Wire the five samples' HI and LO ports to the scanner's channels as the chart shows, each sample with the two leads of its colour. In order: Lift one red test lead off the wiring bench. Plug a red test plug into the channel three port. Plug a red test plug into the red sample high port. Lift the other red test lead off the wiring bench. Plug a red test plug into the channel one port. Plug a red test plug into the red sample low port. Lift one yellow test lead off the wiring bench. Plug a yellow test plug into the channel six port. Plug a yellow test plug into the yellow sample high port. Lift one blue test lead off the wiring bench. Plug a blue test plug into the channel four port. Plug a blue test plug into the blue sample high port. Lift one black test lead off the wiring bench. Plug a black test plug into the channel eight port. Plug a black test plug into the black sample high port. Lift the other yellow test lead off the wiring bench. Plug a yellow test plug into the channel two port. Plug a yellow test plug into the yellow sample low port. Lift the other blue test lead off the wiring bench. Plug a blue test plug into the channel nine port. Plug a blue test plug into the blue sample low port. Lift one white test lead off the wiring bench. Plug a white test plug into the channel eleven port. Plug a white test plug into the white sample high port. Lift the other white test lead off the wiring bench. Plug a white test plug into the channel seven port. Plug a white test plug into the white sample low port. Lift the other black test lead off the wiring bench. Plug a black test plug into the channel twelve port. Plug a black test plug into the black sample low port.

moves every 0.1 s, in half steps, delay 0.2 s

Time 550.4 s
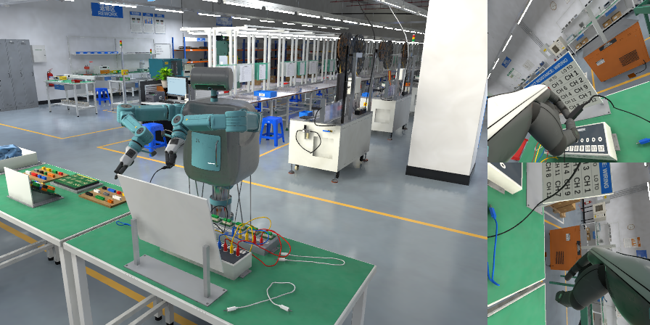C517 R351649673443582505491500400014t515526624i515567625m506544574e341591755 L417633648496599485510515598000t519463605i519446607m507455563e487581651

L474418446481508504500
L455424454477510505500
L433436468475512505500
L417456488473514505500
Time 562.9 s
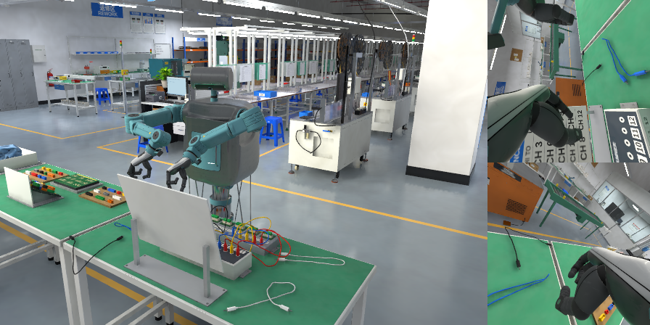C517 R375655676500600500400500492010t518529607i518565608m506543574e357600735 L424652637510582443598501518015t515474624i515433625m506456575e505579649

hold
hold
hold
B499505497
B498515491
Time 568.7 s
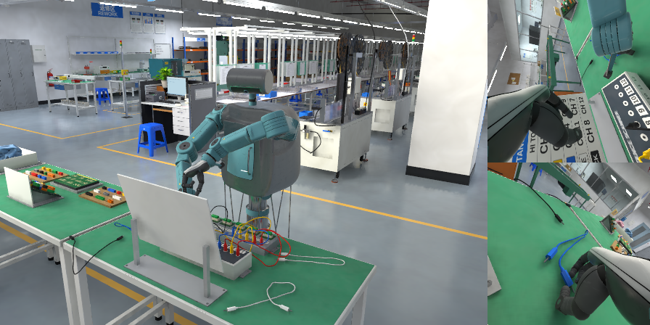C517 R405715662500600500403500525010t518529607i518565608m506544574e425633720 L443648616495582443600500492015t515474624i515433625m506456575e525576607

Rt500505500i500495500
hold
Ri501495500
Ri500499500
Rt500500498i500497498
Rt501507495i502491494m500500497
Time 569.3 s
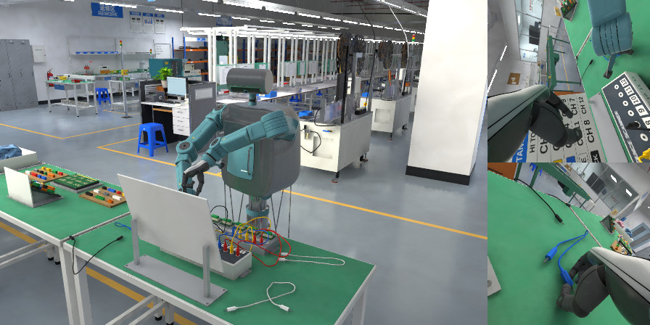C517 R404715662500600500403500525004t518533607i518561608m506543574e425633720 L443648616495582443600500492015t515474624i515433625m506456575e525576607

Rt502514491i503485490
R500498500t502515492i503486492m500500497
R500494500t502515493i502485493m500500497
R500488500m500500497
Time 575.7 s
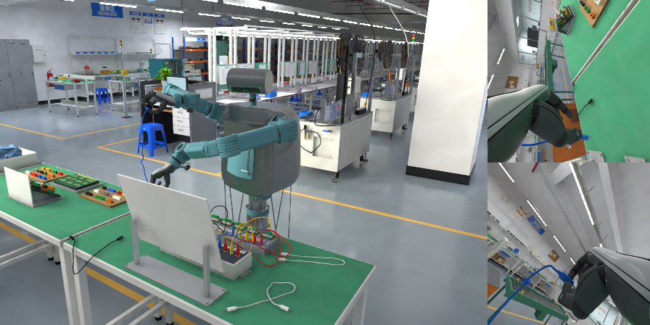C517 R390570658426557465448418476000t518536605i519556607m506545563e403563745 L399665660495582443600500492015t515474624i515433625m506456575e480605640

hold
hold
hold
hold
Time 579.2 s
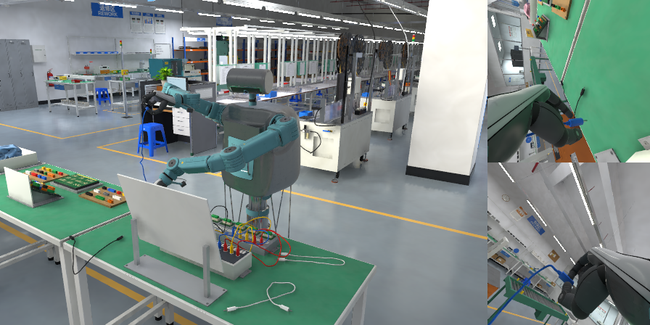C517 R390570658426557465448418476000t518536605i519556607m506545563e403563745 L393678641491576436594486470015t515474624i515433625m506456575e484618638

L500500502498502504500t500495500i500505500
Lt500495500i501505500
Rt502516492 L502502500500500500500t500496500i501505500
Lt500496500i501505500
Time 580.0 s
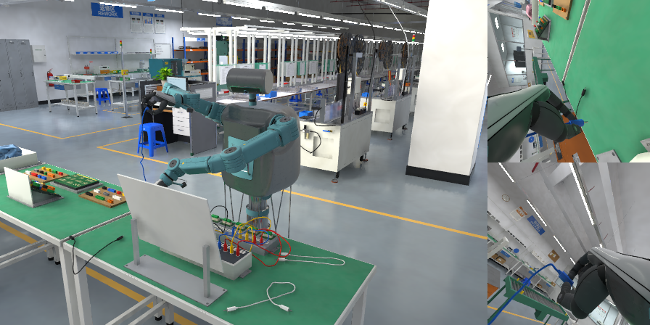C517 R390570658426557465448418476000t519535606i519556606m506545563e403563745 L392678641489575435595488470002t515466625i516442626m506456575e485619638

Lt504475488i505525487m500500497
Lt503475489m500500497
Lt503475489m500500497
Lm500500497
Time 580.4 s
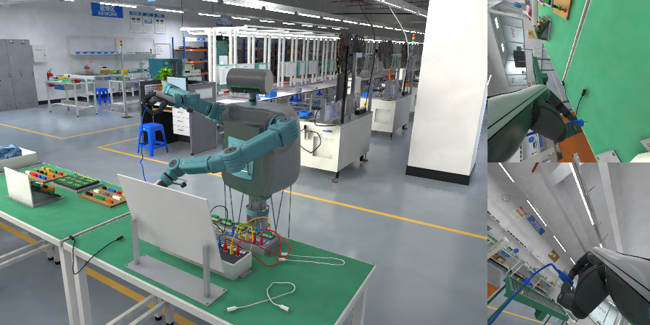C517 R390570658426557465448418476000t519535606i519556606m506545563e403563745 L392678641489575435595488470000t515464624i516444625m506456572e485619638

Li505524489m500500497
hold
Lm500500497
hold
Li505525488m500500497
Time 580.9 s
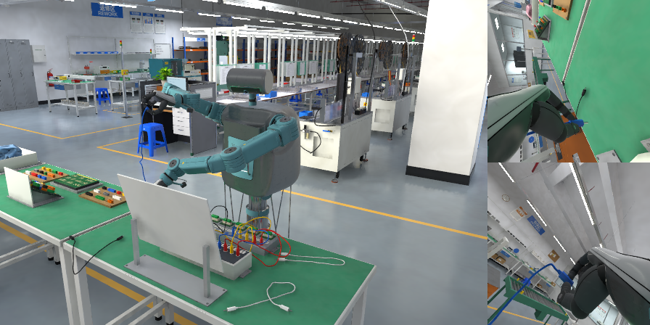C517 R390570658426557465448418476000t519535606i519556606m506545563e403563745 L392678641489575435595488470000t515464624i516443625m506456567e485619638

hold
R502500500500500496500 L504484497m500500497
R502500496501500490500t502516491i503485490 L513456492500498500500
R509504491500498482500 L535438478502492504500
R516510482501496478500 L561438461505486507500
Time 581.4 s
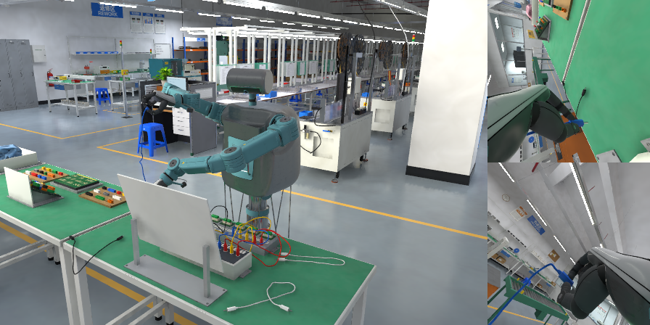C517 R390570658426558465447418476000t519535606i519556606m506545563e403563745 L393677641489575435594488470000t515464624i516443625m507456564e485618637

R525516475499496476500 L583452450507484507500e566480421
R532520468499498476500 L592466443505484507500e576484425
R537524464501498474500 L596478441505484507500e583492432
R537526460501496474500 L598484441505484507500e588498438
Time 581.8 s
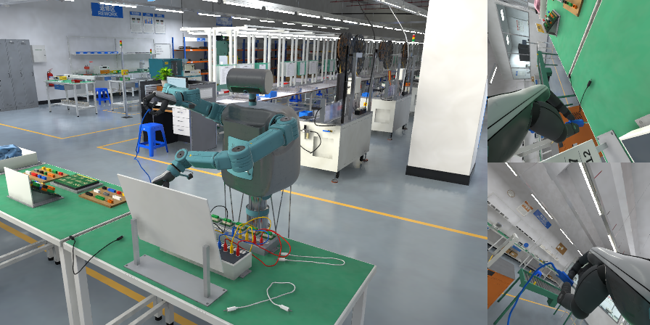C517 R394573654437568464436427474000t519535606i519556606m506545563e404564742 L404665634491577437597493477000t515464624i516443625m507456563e494614624

R537524460499496476500 L598488441505484507500e593498447
R537524464499496476500 L598490441505484507500e596496455
R532520470499496476500 L598492441505482507500e599494462
R523518475499498474500 L598494441505480507500e598494470
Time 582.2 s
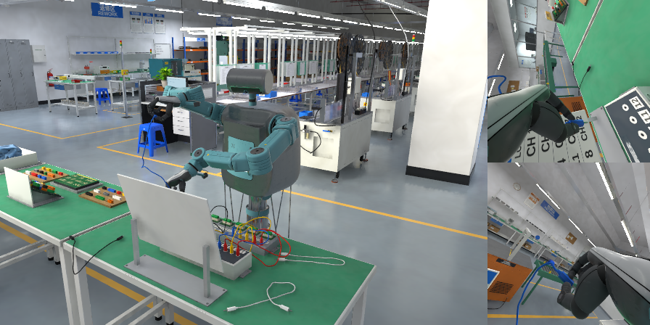C517 R402578646451579463425440473000t519535606i519556606m506545563e407566734 L424661623493579438599499487000t515464624i516443625m507456563e513613611

R514512482501498478500 L583494450505480507500
R507504489500498484500 L554496466505482507500
R502502496499498490500 L528498483505486507500
L509500493
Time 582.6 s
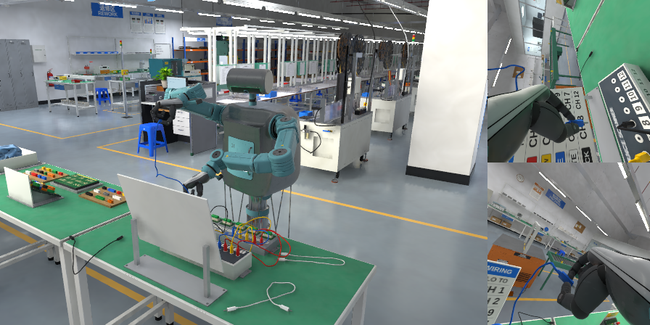C517 R408582641465585462416453472000t519535606i519556606m506545563e409568729 L442659612496580441600504499000t515464624i516443625m507456563e534611604

R498500502500500498500
hold
hold
R500500500
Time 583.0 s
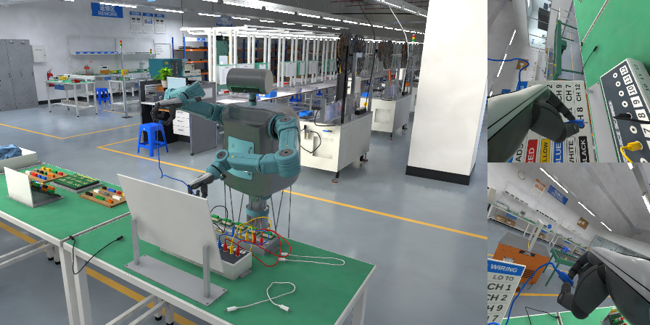C517 R408583640471587461414458471000t519535606i519556606m506545563e409569728 L448659609497582443599508507000t515464624i516443625m507456563e538612604

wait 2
Lt504476490m500499500 B499496503
B495487509
B490475517
L499496506 B486463524
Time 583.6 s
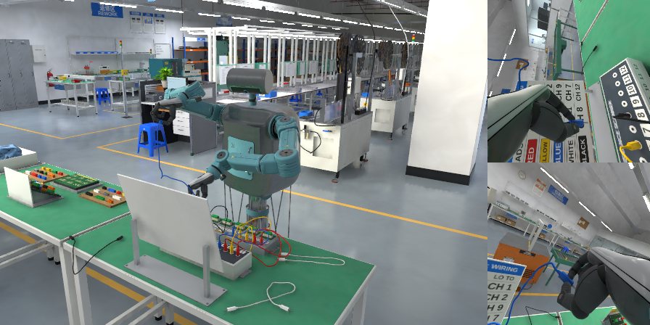C517 R409583640471588462414459470000t519535606i519556606m506545563e409569729 L448659609498582443599508508000t515464624i516443625m507455563e538612604

B483453531
B481446535
B480443538
B480442539
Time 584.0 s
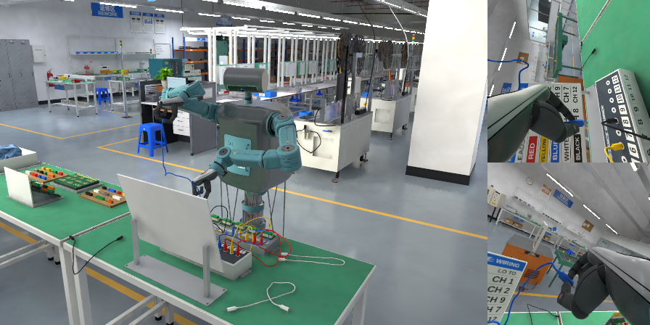C517 R410583650474588459417459463000t519535606i519556606m506545563e404569736 L452659622502582443599508515000t515464624i516443625m507455563e541612621

B480445537
Rt503517490i503485491 B482451533
B485459527
B489469521
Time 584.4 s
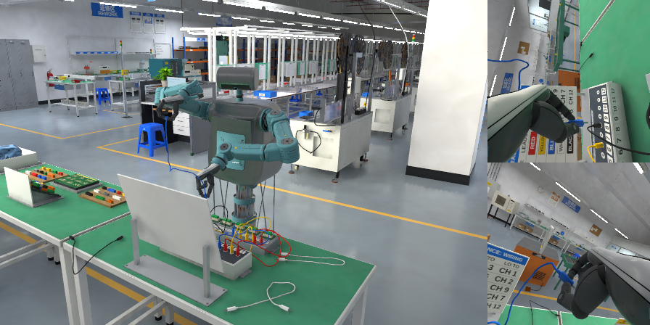C517 R410583663479588457421459454000t519536606i519556606m506545563e394569748 L455659640509582443596508527000t515464624i516443625m507455563e543612650

B493481513
hold
hold
B500500500
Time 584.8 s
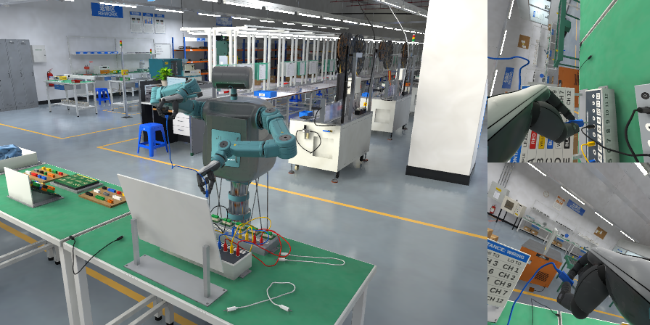C517 R409583669482588455424459450000t519536606i519556607m506545563e387569754 L455659649512582444594508532000t515464624i516443625m507455563e543612666

hold
hold
hold
hold
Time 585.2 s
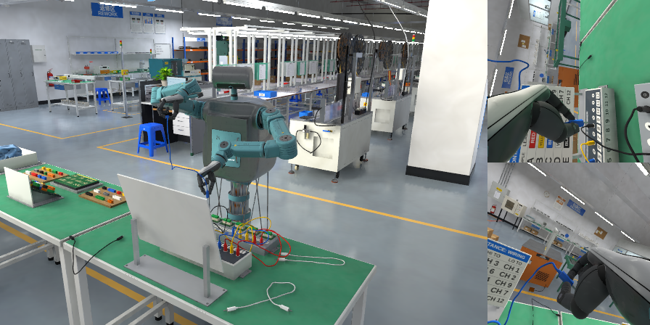C517 R409583669482588455424459450000t519536606i519556607m506545563e387569754 L455659648512582444594508532000t515464624i516443625m507455563e543612666

hold
hold
hold
hold
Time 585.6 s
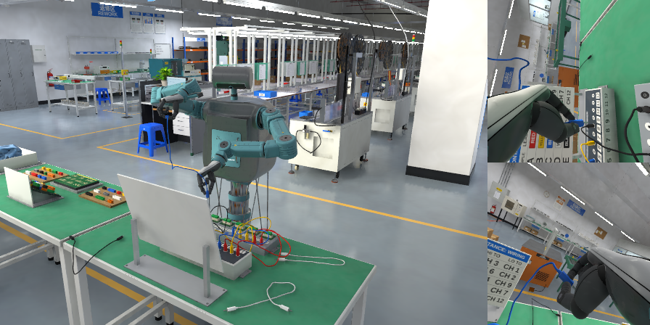C517 R409583669482588455424459450000t519536606i519556607m506545563e387569754 L455659648512582444594508532000t515464624i516443625m507455563e543612666

R498506498503498490500 L489502476
R495514495504498480500 L476502453
R487532488507496473500 L464506433
R484550480508496467500 L459510424500500500500
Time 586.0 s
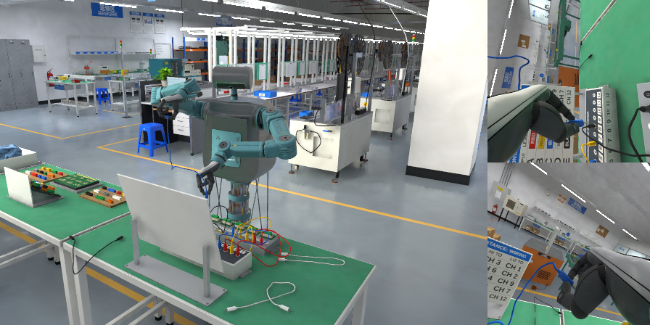C517 R409583669486589457423463449000t519536606i519556607m506545563e387569754 L454659645512582444594508532000t515464624i516443625m507455563e543612666

R479570473508496465500 L461520421
R478582469508496467500 L463532423e458504499
R476590467508496467500 L470548432
R476592467508496467500e490556499 L475560441
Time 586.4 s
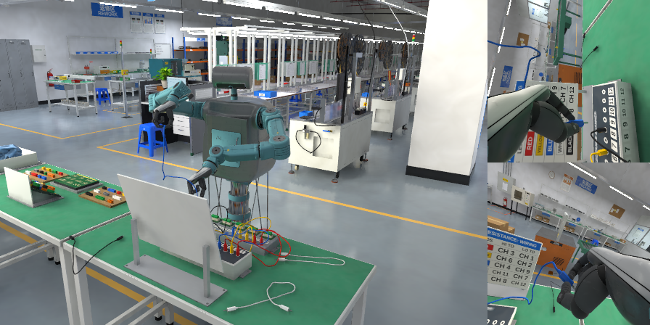C517 R406595664508592462418485445000t519536606i519556607m506545563e384577754 L446663629513582444594507533000t515464624i516443625m507455563e536612666

R476592469508496467500e492550501 L483576456
R477586471508494467500e498550496 L490580467
R481572475506496466500 L496570479
R484556480506496468500 L499552488
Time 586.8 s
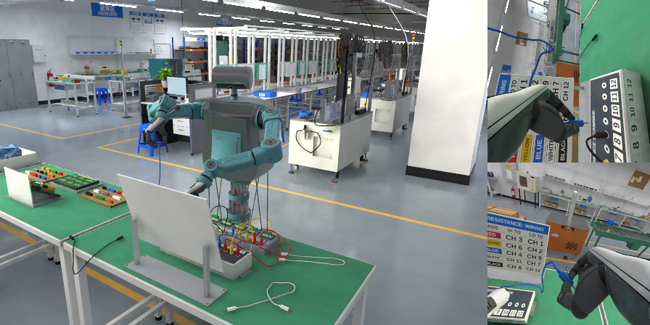C517 R402615658532590469419509442000t519536606i519556607m506545563e382589753 L441676618513582444594507532000t515464624i516443625m507455563e527616667

R490534487505496474500 L502530496
R495516493504498480500
R498504498501500488500
R500502500500500496500
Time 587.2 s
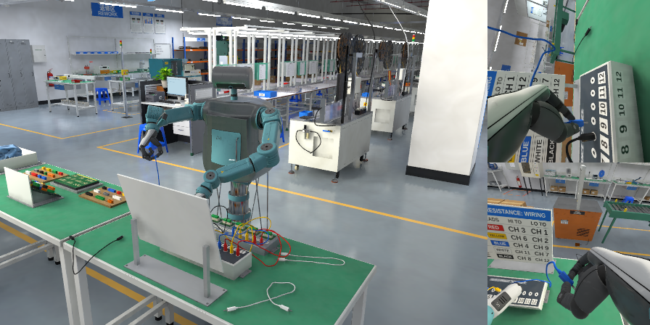C517 R400625654551582474425528440000t520536606i519556607m506545563e383597752 L441685616513582444594507532000t515464624i516443625m507455563e524622669

hold
hold
L498508500
L496516500500498502500
Rt501516491 L496516500
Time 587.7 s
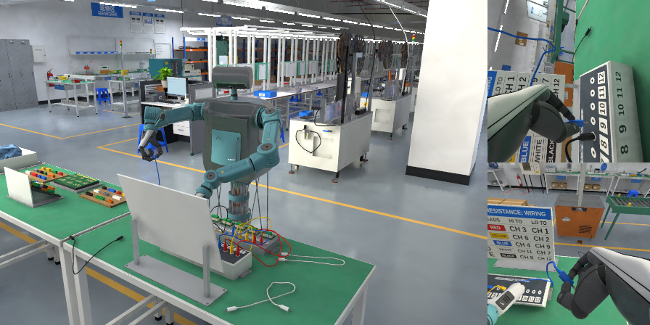C517 R400625654554581475426531441000t520536606i519556607m506545563e383598752 L441685616513582444594507532000t515464624i516443625m507455563e524622669

L498510500
L500508500
L500508500
L500508500
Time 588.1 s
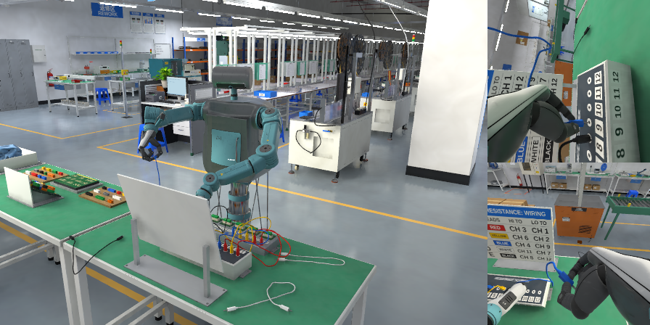C517 R400625654554581475426531441000t519536606i519556607m506545563e383598752 L441688616512582444594508533000t515464624i516443625m507455563e522624670

L500508500
hold
L500506500
hold
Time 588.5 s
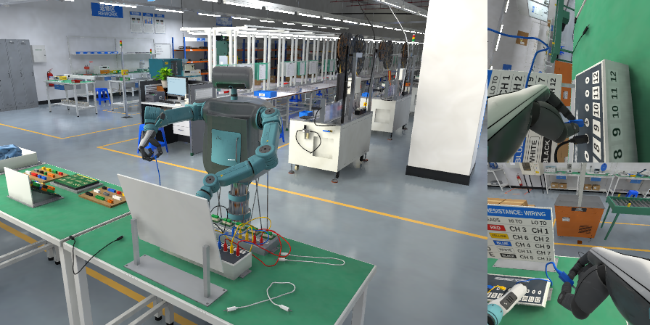C517 R400625654554581475426531441000t518536606i519556607m506545563e383597752 L441690616512582444594508533000t515464624i516443625m507455563e522625670

Lt505476490
hold
hold
L502508500t506470486i506531483
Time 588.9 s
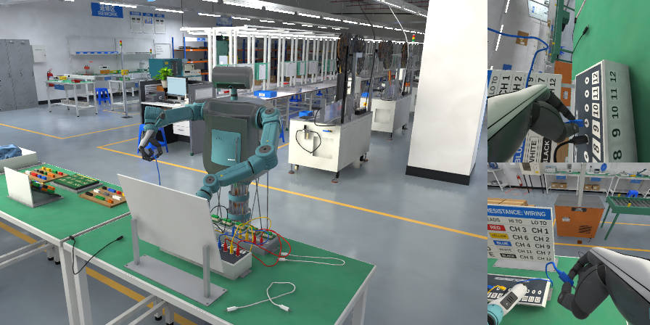C517 R400625654554581475426531441000t518536606i519556607m506545563e383598752 L441690616512582444594508533000t515464624i516443625m507455563e522625671

L502514500t507469485i507532482
L504520500t507468485
L506524503i507532482
L510526503
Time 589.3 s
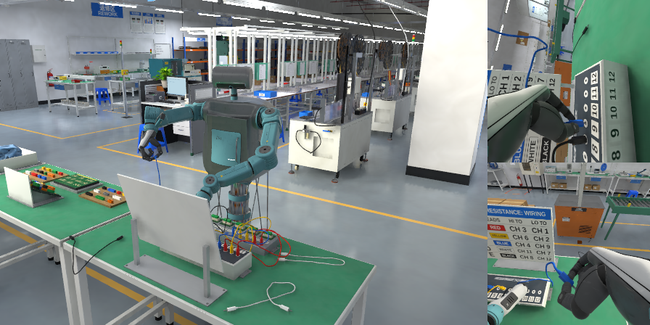C517 R400625654554581475426531441000t518536606i519556607m506545563e383598752 L441691616512582444594509533000t515463624i516444625m507455563e522625671

L512530503
L512534503
L512532503
L513532506t505469484i507533482
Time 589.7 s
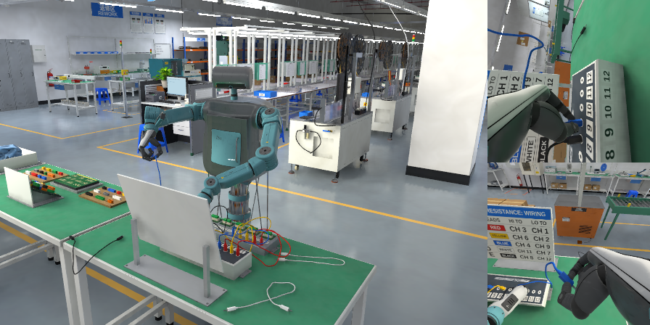C517 R400625654554581475426531441000t518536606i519556607m506545563e383598752 L441693616511582443594509533000t514463624i516443625m507455563e522627671

L512530503
L506516499
L502502496
L502502496
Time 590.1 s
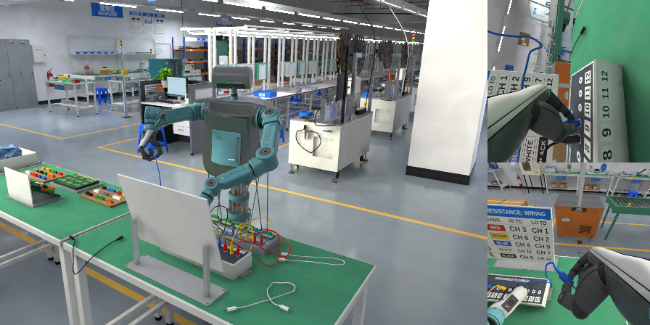C517 R400625655554581475426531441000t518536606i519556607m506545563e383598752 L441693617511581443594510533000t511460623i516441626m507455563e522628672

L502502496
hold
hold
hold
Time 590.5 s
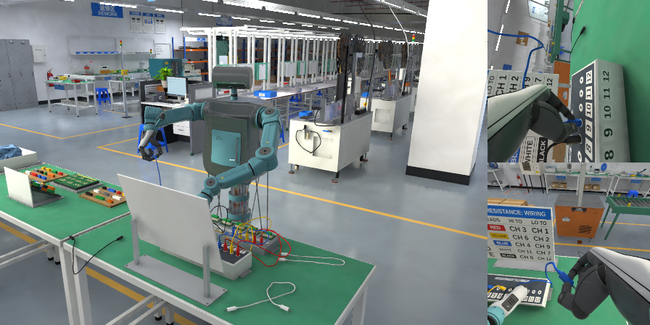C517 R400625654554581475426531441000t518536606i519556607m506545563e383598752 L441693616512582444594509533000t512461623i516442626m507455563e522627671

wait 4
Lt503481492i504522491
Lt501497499i501504499
Lt500501500i500499500
Lt500501500i500499500
Lt500502500i499499500
Li500498500
Lt501508500i499494499m500501503
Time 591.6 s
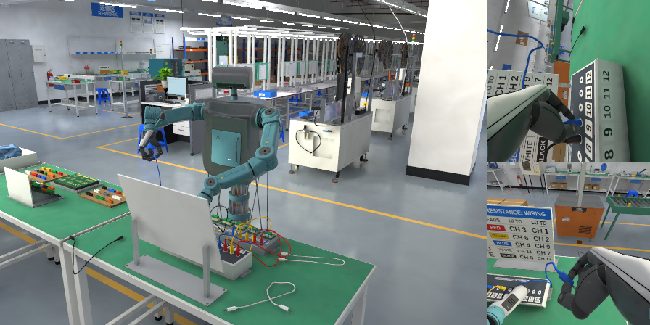C517 R400625654554581475426531441000t518536606i519556607m506545563e383598752 L441693616512582444594509533001t512463623i516440626m507455563e522627671

Lt502509501i500492499m500502504
Li500494499m500501507
Lt502504501i500498500
L500496502m500500503
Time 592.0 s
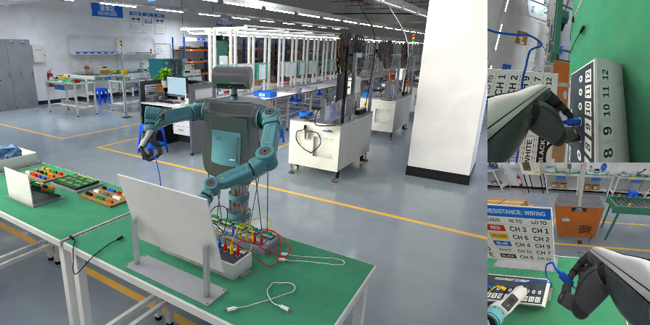C517 R400625654554581475426531441000t518536606i519556607m506545563e383597752 L442693616512582444594508533010t513469623i515434625m507456565e522627672

L499486508t501501500i500501500m500500502
L497474512m500500502
L496464518e509478489
L495454522m500500502
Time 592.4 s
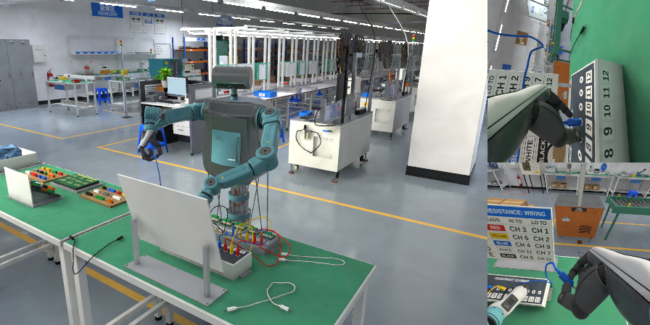C517 R400625654554581475426531441000t518536606i519556607m506545563e383597752 L441692617512582444594508533015t515473624i515432625m507457570e523627671

L495448526m499500502
L500448532m499500502
L517460544
L535472559m500500501
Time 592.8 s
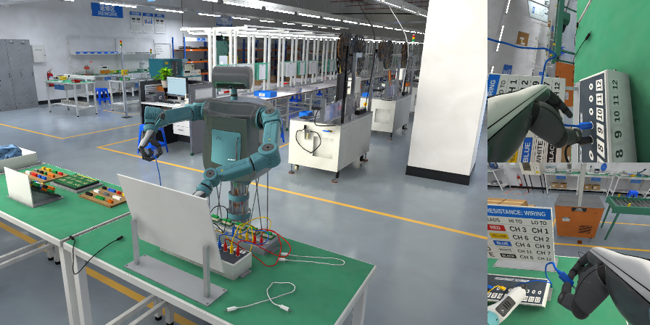C517 R400625654554581475426531441000t518536606i519556607m506545563e383597752 L440683621512582444594508533015t515474624i515432625m507457573e525622669

L548472572
L549462580502500500500e557484497
L542452582509502505500e555476497
L533440577517502508500
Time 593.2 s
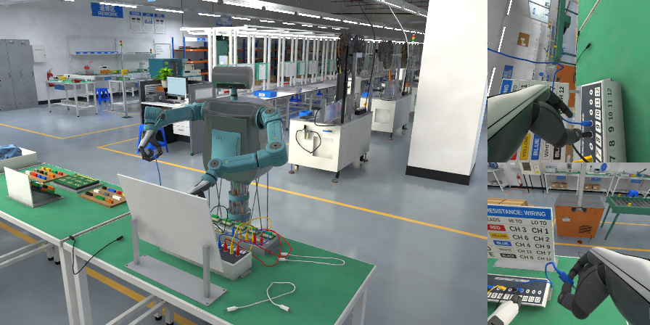C517 R400625654554581475426531441000t518536606i519556607m506545563e383597752 L446675633512582444594509533015t515474624i515432625m506457574e535620668

L516428566525504513500
L498418552530504516500
L478412534534504518500
L461410519534506518500
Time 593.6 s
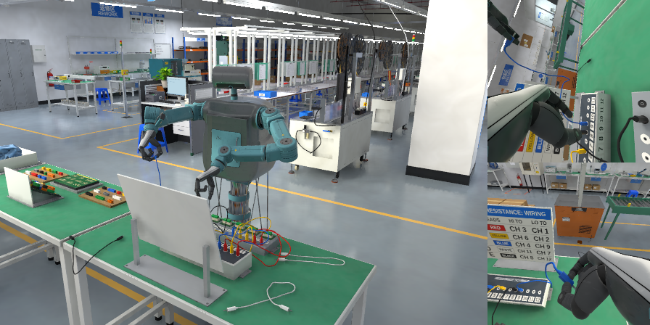C517 R400625654554581475426531441000t518536606i519556607m506545563e383597752 L453663649506588453594511532015t515474624i515432625m506457574e545615667

L449408508532506518500
L441408501530504518500e467462488
L440412497530504518500
L438414492530506518500
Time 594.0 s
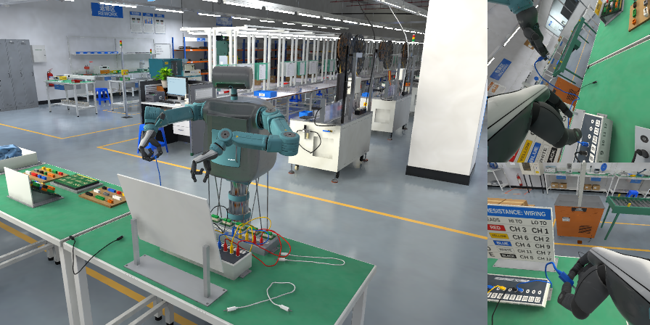C517 R400625654554581475426531441000t518536606i519556607m506545563e383597752 L446645655492596474594516531015t515474624i515432625m506457574e544608666

L439416491530506518500
L439418491532504518500
L441426491532504518500
L443434491532504520500
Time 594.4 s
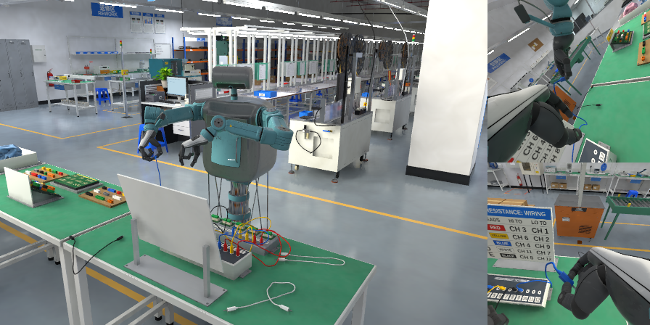C517 R400625654553581475426531441000t518536606i519556607m506545563e383597752 L434629655481598494593520532015t515474624i515432625m506457574e535601664

Rt502517490i503485491 L445448489532504520500
L448460484530504520500
L447478475528504518500
L445494471524504515500
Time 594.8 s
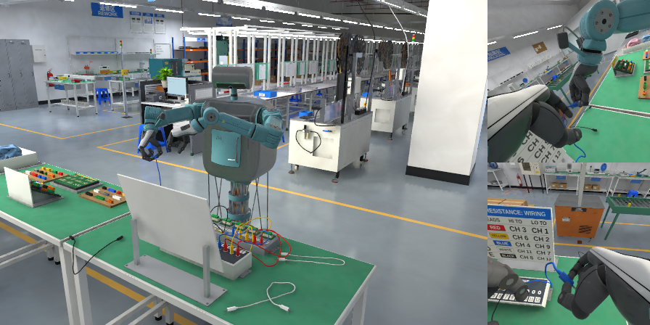C517 R400625654553581475426531441000t518536606i519556607m506545563e383597752 L420612654467592520590525535015t515474624i515432625m506457574e524599664

L449506470
L463510475504500502500
L482506486
hold
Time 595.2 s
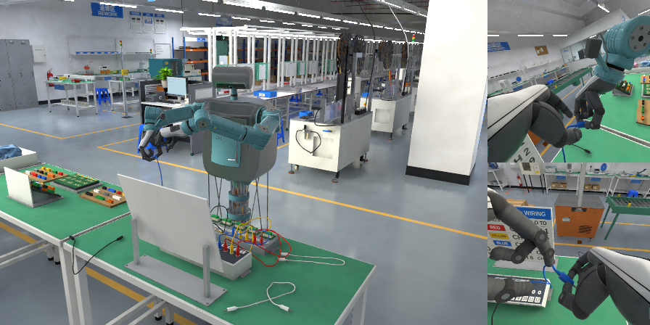C517 R400625654553581475426531441000t518536605i519557607m506545563e383597752 L408609649459584536589528536015t515474624i515432625m506457574e511601667

hold
hold
hold
hold
